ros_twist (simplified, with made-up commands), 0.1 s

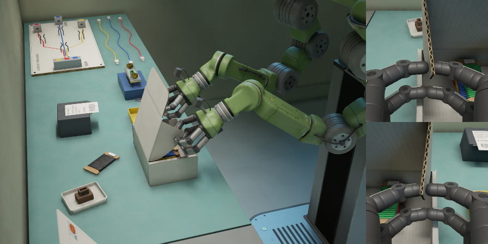R 593 -96 126, 85 3 -53, 4 -100 1, 0, tips 18 -10 130, 18 6 130, -18 6 130, -18 -6 130. L 594 105 127, 85 -4 -53, -5 -100 0, 0, tips 18 10 130, 18 -5 130, -18 -6 130, -18 6 130. Base. Camera 901 1200 891, -24 -82 -52, -96 29 0

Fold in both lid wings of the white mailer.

right_twist: {linear: {x: -0.026, y: -0.026, z: -0.045}, angular: {x: -0.09, y: -0.22, z: 0.20}}
right_gripper: {position: 0.000}
right_thumb: {thumb_x: 0.000, thumb_y: 0.000, thumb_z: 0.000}
right_index: {index_x: 0.000, index_y: 0.000, index_z: 0.000}
right_middle: {middle_x: 0.000, middle_y: 0.000, middle_z: 0.000}
right_ring: {ring_x: 0.000, ring_y: 0.000, ring_z: 0.000}
left_twist: {linear: {x: -0.025, y: 0.022, z: -0.042}, angular: {x: -0.01, y: -0.29, z: -0.20}}
left_gripper: {position: 0.000}
left_thumb: {thumb_x: 0.000, thumb_y: 0.000, thumb_z: 0.000}
left_index: {index_x: 0.000, index_y: 0.000, index_z: 0.000}
left_middle: {middle_x: 0.000, middle_y: 0.000, middle_z: 0.000}
left_ring: {ring_x: 0.000, ring_y: 0.000, ring_z: 0.000}
cmd_vel: {linear: {x: 0.000, y: 0.000}, angular: {z: 0.00}}
